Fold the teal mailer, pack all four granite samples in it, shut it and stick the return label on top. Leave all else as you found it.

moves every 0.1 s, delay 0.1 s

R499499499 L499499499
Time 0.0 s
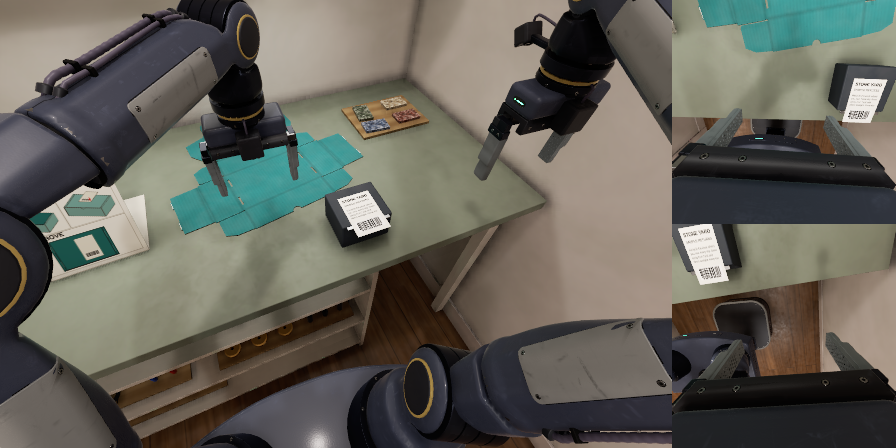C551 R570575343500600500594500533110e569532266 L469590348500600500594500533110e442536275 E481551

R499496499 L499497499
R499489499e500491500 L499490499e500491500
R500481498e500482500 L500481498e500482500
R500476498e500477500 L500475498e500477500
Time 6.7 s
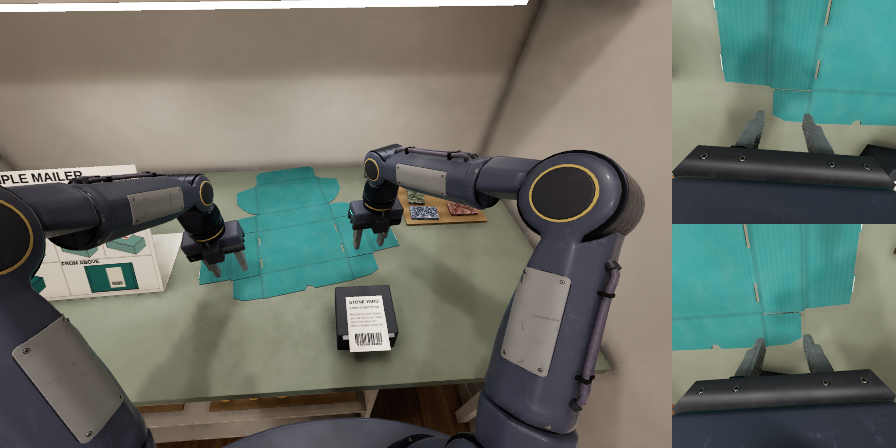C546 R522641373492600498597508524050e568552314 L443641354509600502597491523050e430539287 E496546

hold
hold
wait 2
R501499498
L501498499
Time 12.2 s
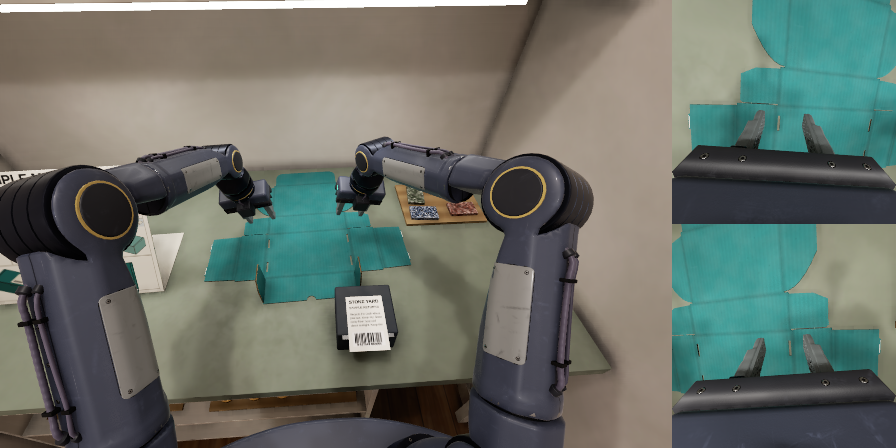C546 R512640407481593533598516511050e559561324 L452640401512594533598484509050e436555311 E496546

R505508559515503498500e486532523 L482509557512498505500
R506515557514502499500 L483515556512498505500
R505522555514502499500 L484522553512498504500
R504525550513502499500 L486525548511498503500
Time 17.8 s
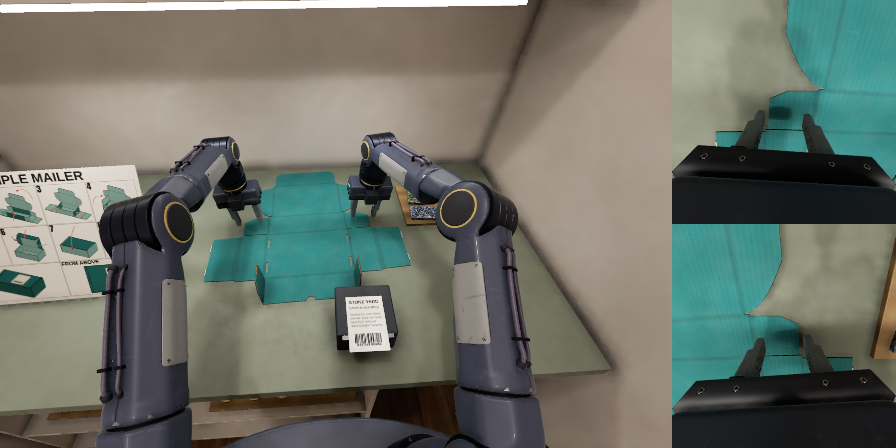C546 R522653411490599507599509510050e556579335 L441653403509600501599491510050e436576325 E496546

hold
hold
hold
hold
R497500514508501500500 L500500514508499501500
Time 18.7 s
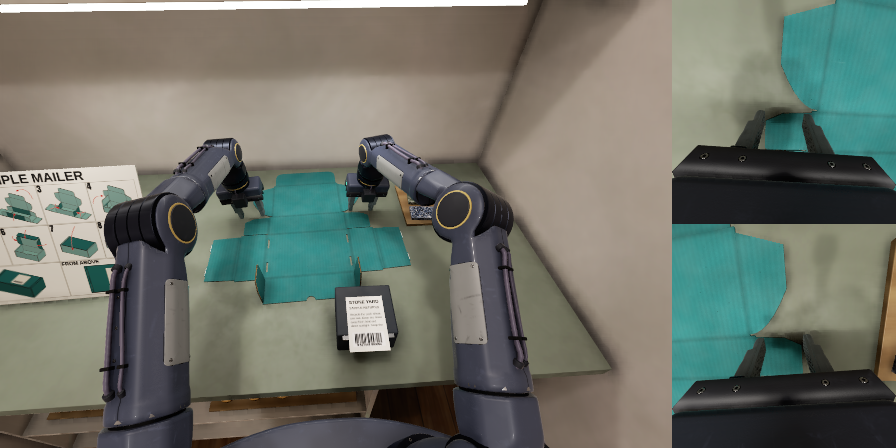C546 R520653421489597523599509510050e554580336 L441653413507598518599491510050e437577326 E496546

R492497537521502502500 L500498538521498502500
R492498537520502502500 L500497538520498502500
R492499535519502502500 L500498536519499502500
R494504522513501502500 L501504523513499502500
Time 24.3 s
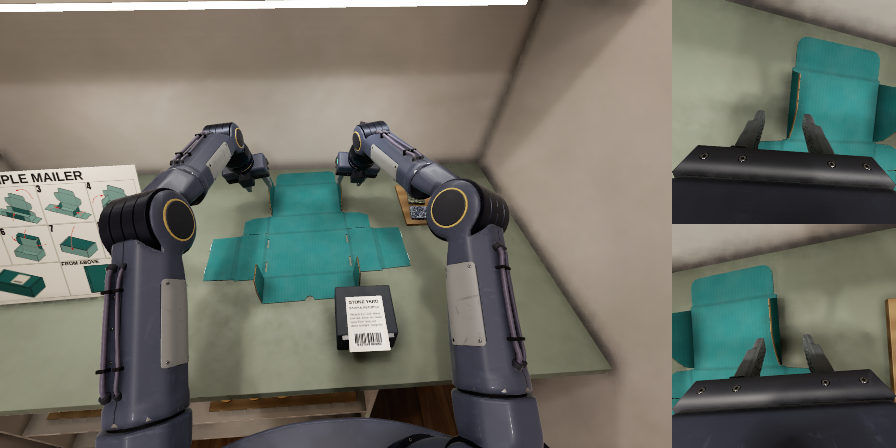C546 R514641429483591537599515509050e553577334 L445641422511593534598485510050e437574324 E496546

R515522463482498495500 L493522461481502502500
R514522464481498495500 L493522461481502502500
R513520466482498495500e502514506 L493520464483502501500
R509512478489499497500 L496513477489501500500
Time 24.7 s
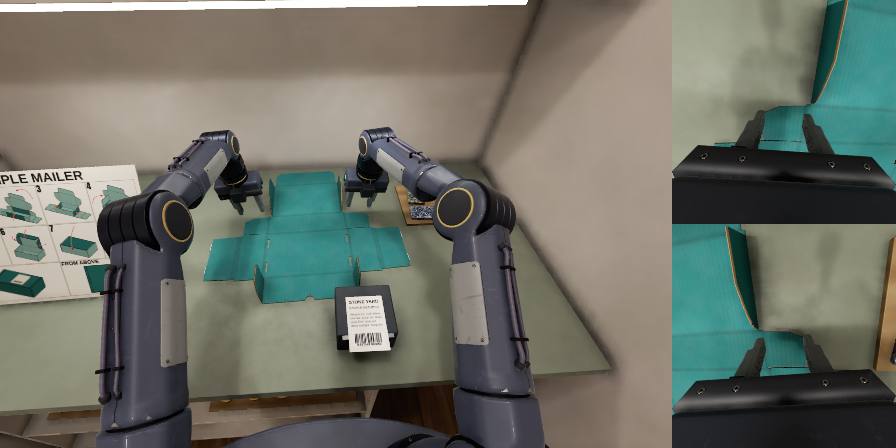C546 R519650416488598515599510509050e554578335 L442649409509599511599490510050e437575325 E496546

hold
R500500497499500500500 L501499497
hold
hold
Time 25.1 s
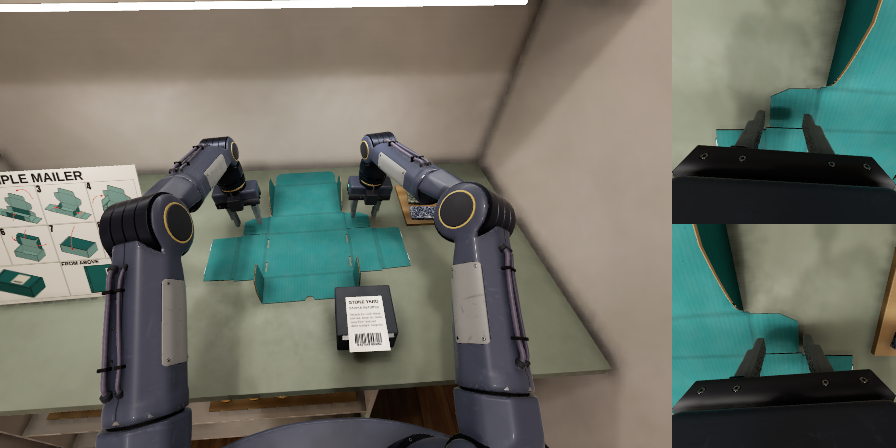C546 R521653411491599505599509509050e555580336 L440653403509600501599491510050e436576325 E496546

R501508499 L500509500500501500500
R500517499 L501517501
R496515498 L505515501
R492505498 L509505500
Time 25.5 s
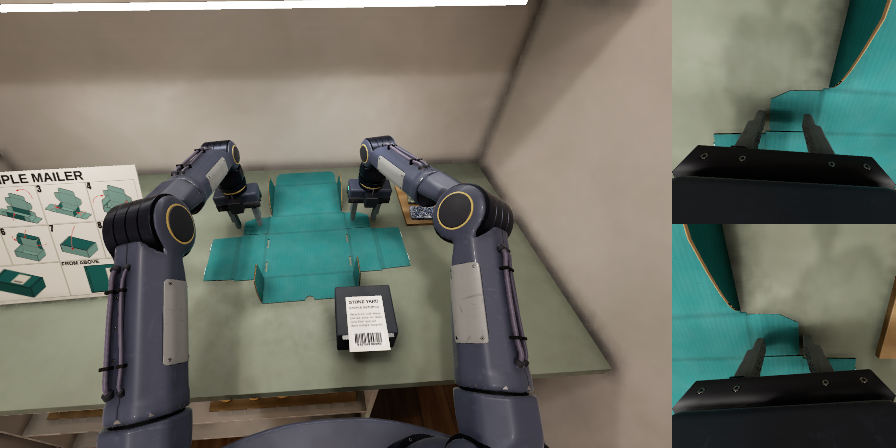C546 R521656411491599504599509509050e555582336 L440656403509600501599491509050e436578326 E496546

hold
R496499498500500501500 L504498499
R496493498500500504500 L504492499500500497500
R495485498500500508500 L505484499501500493500
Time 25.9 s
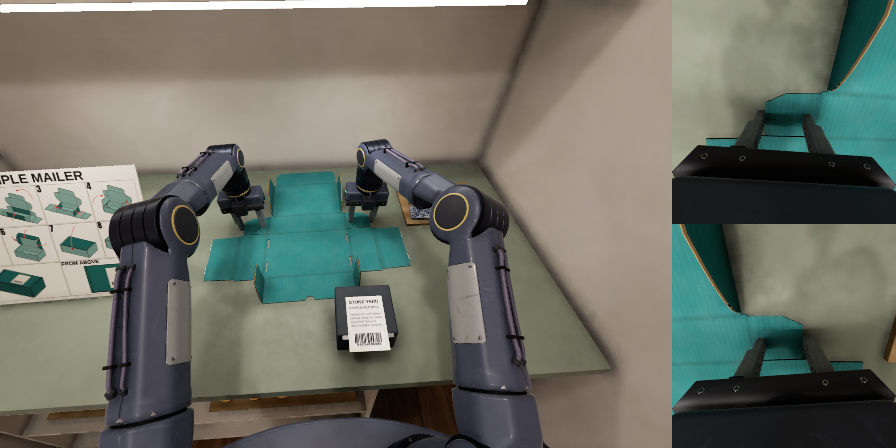C546 R520658410492600504599508509051e554582336 L442658404508600501599492509051e437579327 E496546

R491476498499500513500 L508476499502501487500
R487471497498500517500 L513472499502501482500
R481472497498499518500 L519472500502500482500
R474474496499499517497 L525474501501500483497
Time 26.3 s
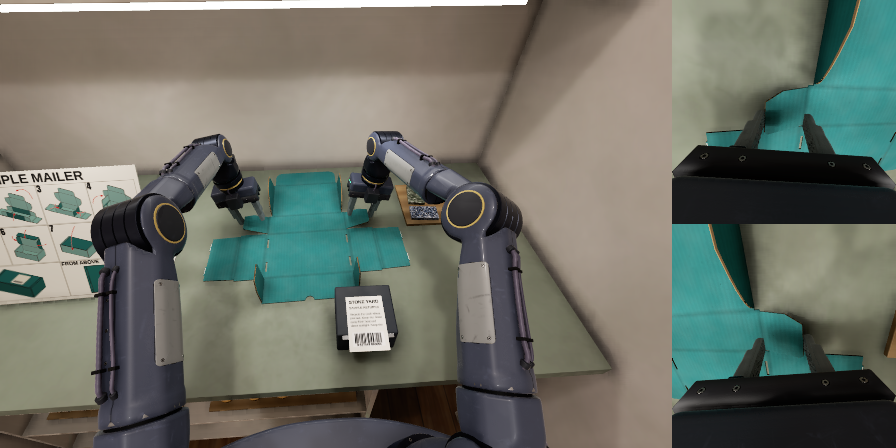C546 R518648410475597503596525508051e560580335 L444648404526597503596474509051e431576324 E496546

R465479495499500514500 L535480502501501487500
R457488495499500510492 L541489502500501491492
R453503494499500507500 L546502503500500493500
R458518495499500506500 L542517503500500494500
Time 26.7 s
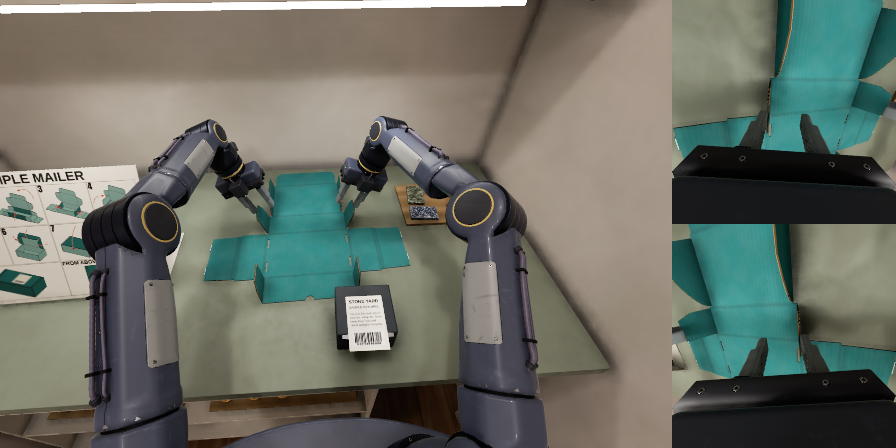C546 R507639410461592502592539508042e558579336 L455639405539592504592461508043e432576325 E496546

R471534496499500505500 L530533501500500496500
R479533497 L521534501501500496500
R492523497500500503500 L508524499501500497500
R499512498500500503500 L501513498501500497500
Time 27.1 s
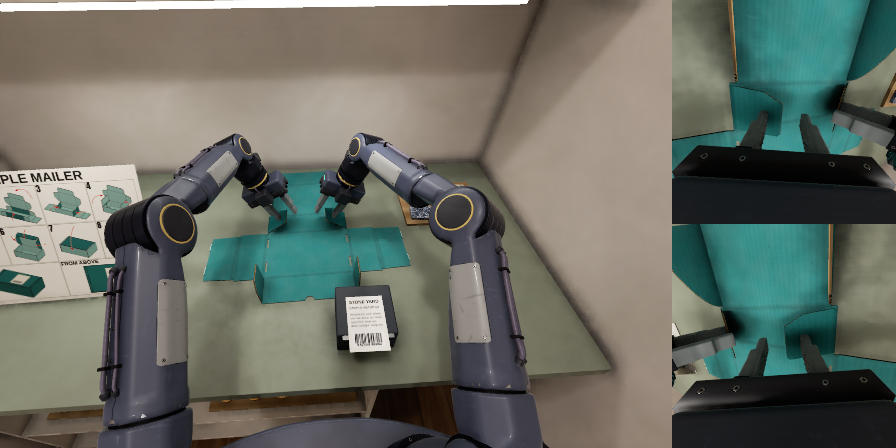C546 R493650408455589501589545508043e554584337 L469649406544590504589455508043e436579327 E496546

R502505499 L500505498
R503499499501500499505 L498498498500500501505
R511479498501500492500 L491478496499500508500
R522458496501500485507 L481457492498500514507
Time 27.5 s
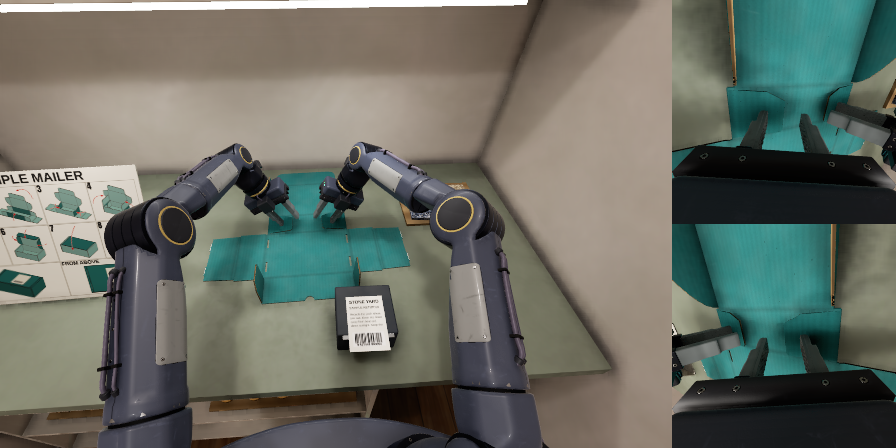C546 R493653408453588501588547508042e555586338 L469653406546589505588454508043e435581327 E496546

R535456488501500483500 L468456482499500517500
R547474480500499484500 L456474472499500516500
R557494475498499487500e529475484 L448494466499500513500
R560506473498499490500 L446506463498500510500
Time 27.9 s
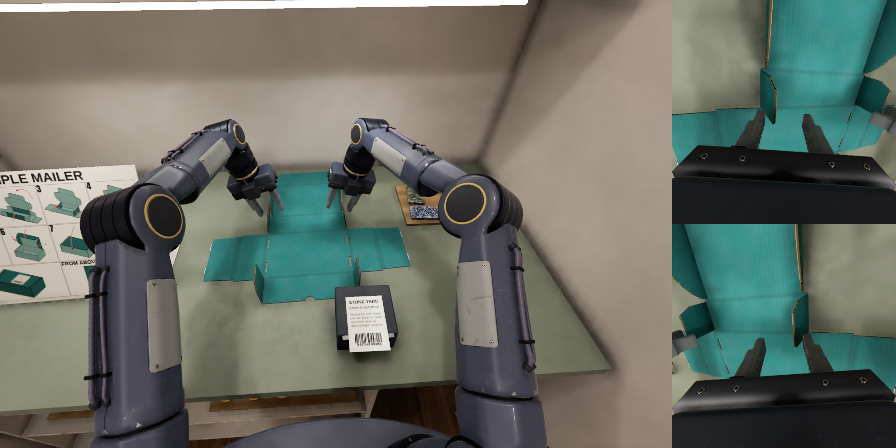C546 R510639403476597502597524509049e560569330 L453638398524597503597476509050e434564317 E496546

R558516473498500492500 L449515463498500508500
R555521474498500492500 L450520464499500508500
R554528473499500493500 L452528464500500507500
R546529476500499495500 L459530468500500505500
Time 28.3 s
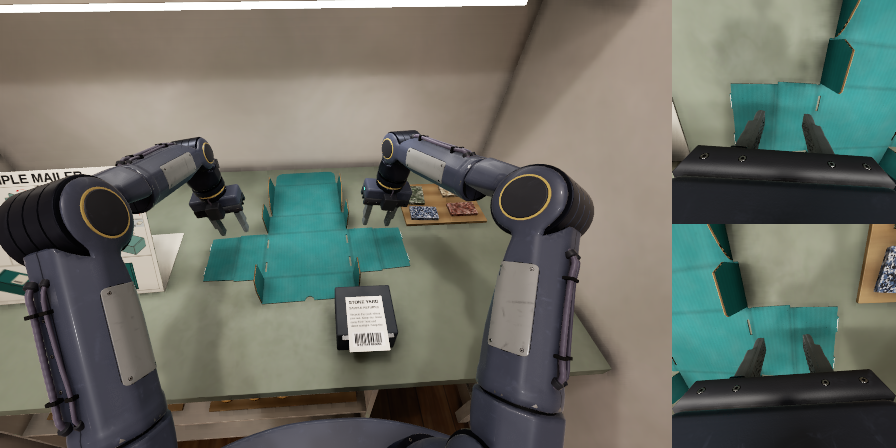C546 R531645393486599499599514508049e570564324 L434645384514599501599486509050e427557310 E496546

R529520484500500497500 L474520479499500503500
R511507493 L490507491
hold
hold
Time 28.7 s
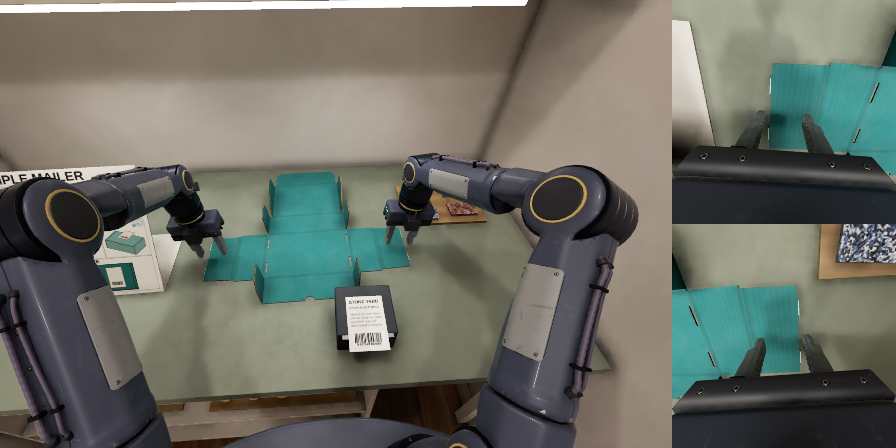C546 R544653386491600499599509509049e576562320 L423653376509600501599491509050e423556307 E496546

hold
hold
R499500500
hold
hold
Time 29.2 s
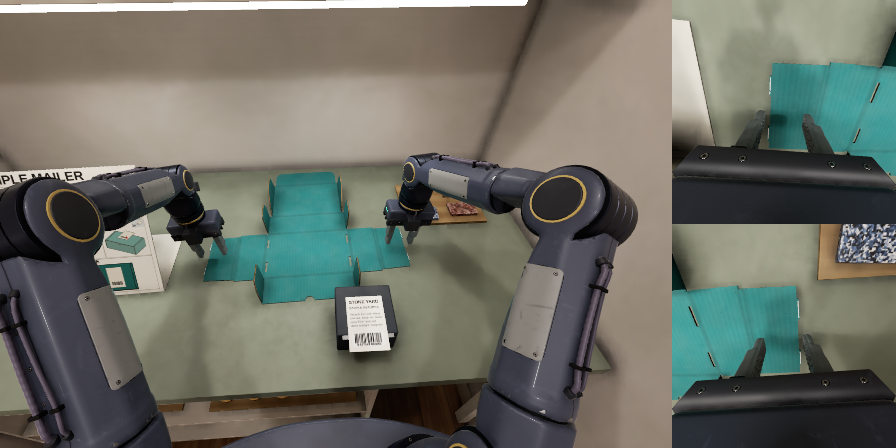C546 R544653387491600499599509509049e576562321 L423653376509600501599491509050e423556307 E496546

hold
R500509498 L500509499
R499517498 L501517499
R496514498 L504514500
R492504498 L507504500
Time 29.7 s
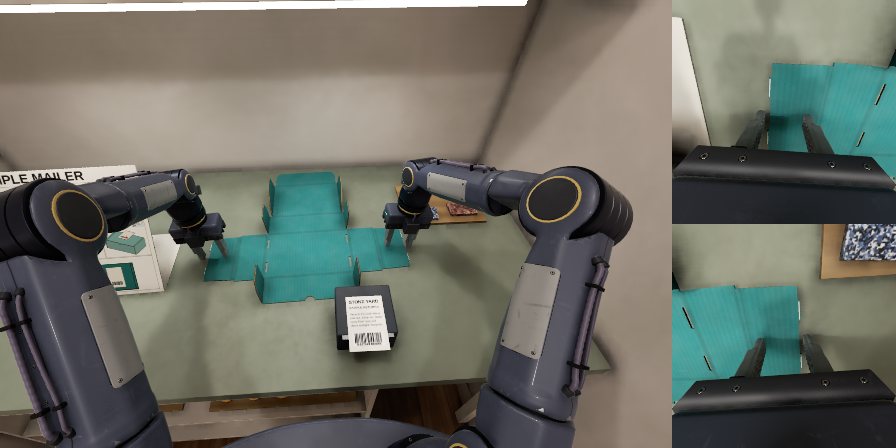C546 R544658386491600499599509509049e576564322 L423658376509600500599491509050e423558308 E496546

L507500500
R495499499 L504499500
R496493499500500504500 L503492500501501497500
R495485499499500508500 L504484500501501493500
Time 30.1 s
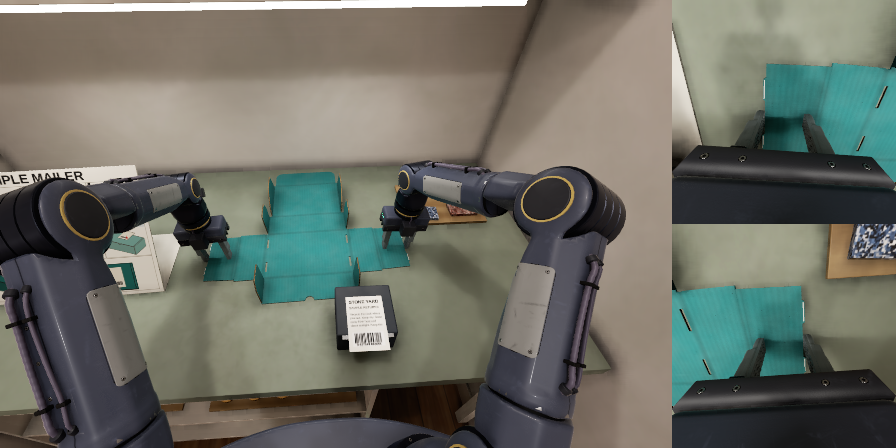C546 R542658386492600499599508508050e575563322 L424658376508600500599492509051e423557308 E496546

R492476498499500513500 L508476499501500487500
R487472497499499517500 L513472500502500483500
R481471497499499518500 L519472501502500482500
R474473497498499517497 L526474501502501483497
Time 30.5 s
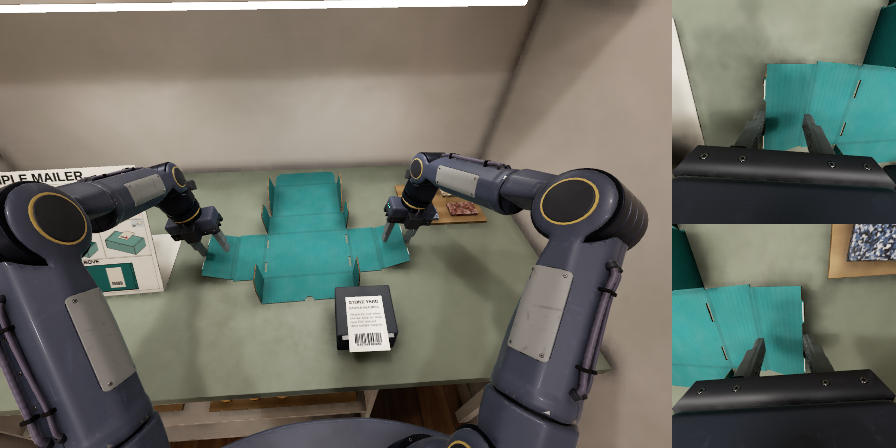C546 R540648386474597498596526508051e582562318 L426648376525597503596475509051e417556304 E496546

R464480496499500513500 L535480502501501487500
R456488495499500510492e496504504 L544487503500501490492
R453502495499499508500e493509509 L547502503500500492500
R457518495499499507500 L544517503500500493500
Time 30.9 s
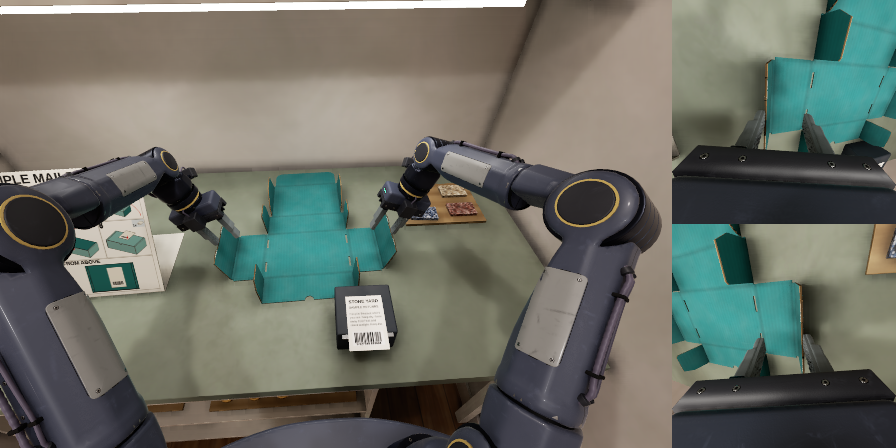C546 R527639386461592497592539508046e580563320 L439639378539592504592461508044e419555304 E496546

R469533496499500505500 L531533502500500495500
R480536497500500505500 L520535501501500496500
R490525497500500504500 L509525498501500496500
R499511498500500502509 L501510498501500498509
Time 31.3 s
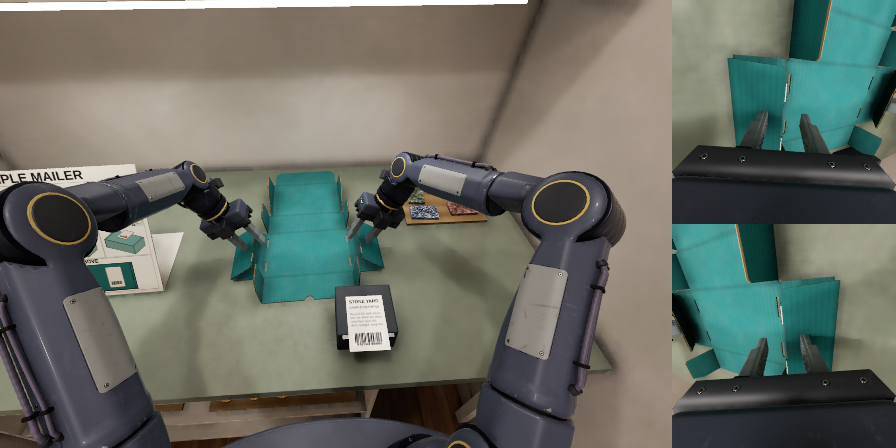C546 R515651384455589496589545508042e579568324 L451651378545589504589455508043e419559308 E496546

R507492499501500495500 L493492498500500505500
R514480500501500488515 L486480497499500512515
R517480500501500485500 L483480497498500515500
R518491501502500484517 L482490497498500516516
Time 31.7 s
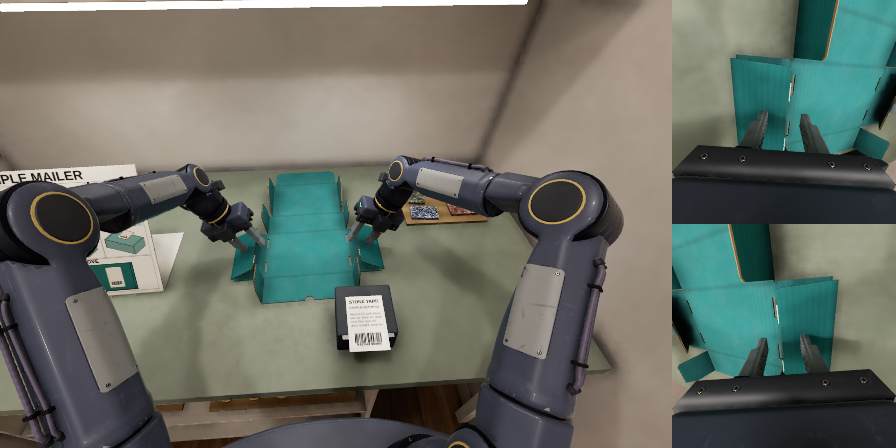C546 R519647384464593497593536508051e575563322 L448647378536593504593464508053e423555306 E496546

R517506501502500484500 L483505498499500516500
R513517501502500485500 L487517499499500515500
R507526500501500489500 L493527499499500512500
R501528499500500493500 L499529499499500507500
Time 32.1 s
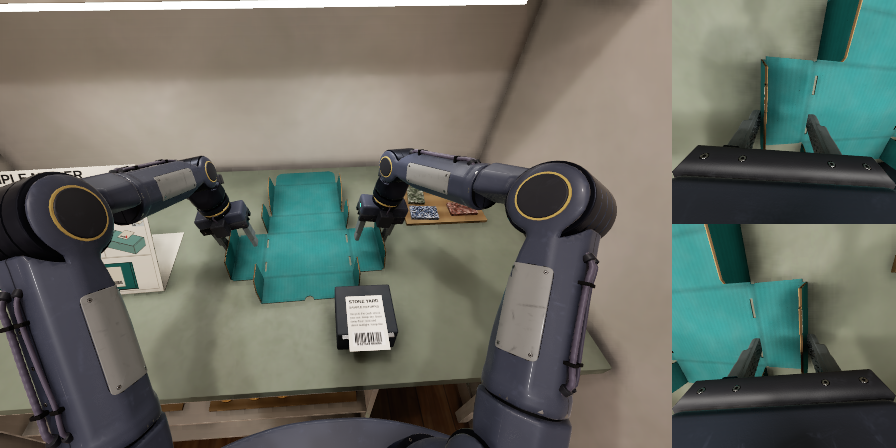C546 R525651385485599499598515509061e569562323 L442651378515599501598485509061e429555309 E496546

R497518498500500496500 L504518499500500503500
R494506498 L505506499
L505500499
R497499499 L503498500
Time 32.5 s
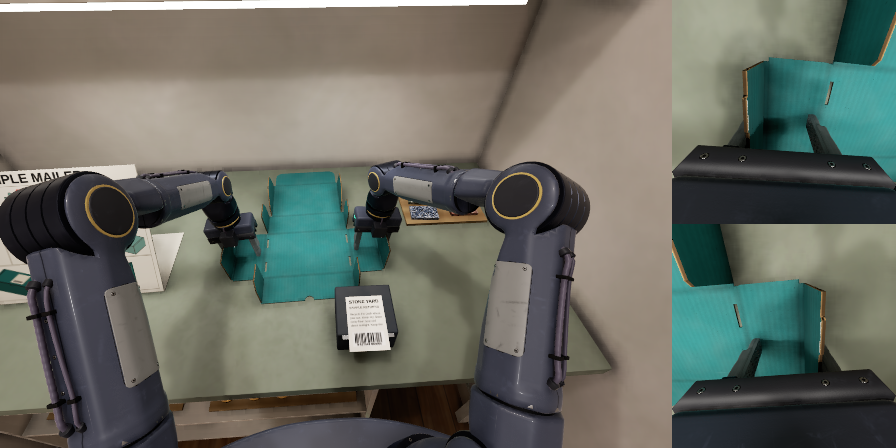C546 R524657385490600499599510509061e566563325 L442657377510599501599490509062e431556311 E496546

R497493499500500503500 L503492500500500498500
R496484499500500505500 L504484500501500496500
R494477498500500506500 L507478499501500494500
R490474498500500506500 L510475499501501494500
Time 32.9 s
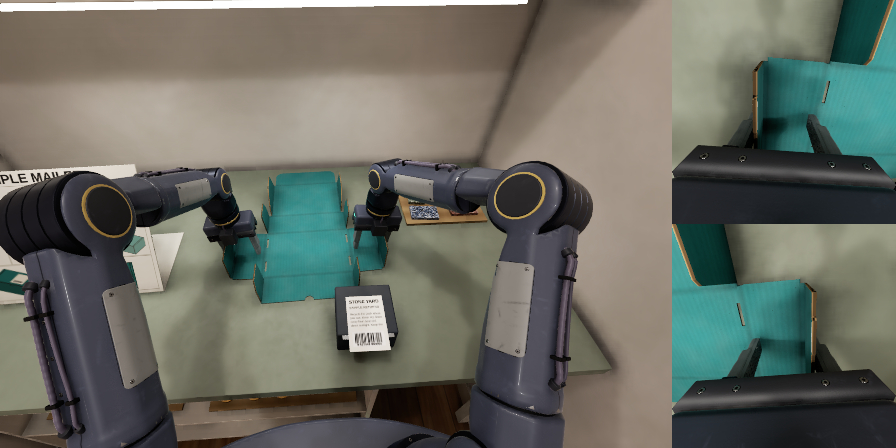C546 R524654384487599499599513509061e567562323 L443653377513599501599487509062e430555308 E496546

R486475498500500506500 L514474500500501494500
R484476498499500506500e504498498 L516476501500500494500
R488484498 L512485500
R495495498 L506495500
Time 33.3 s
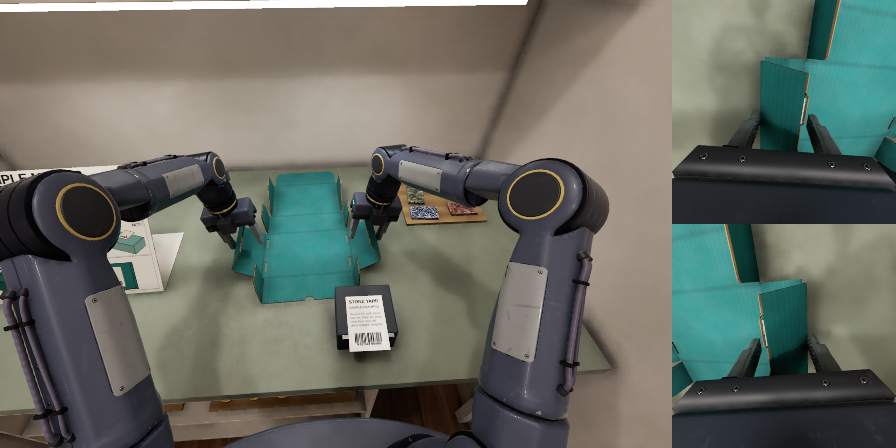C546 R519644384481598498598519508061e569560322 L447644378519598502598480509062e429553306 E496546

R504509499500500500500 L497509499500500501500
R510519500501500498500 L490519498500500503500
R512522500501500497500 L488522497500500503500
R512515498500499497500 L488513498500500503500
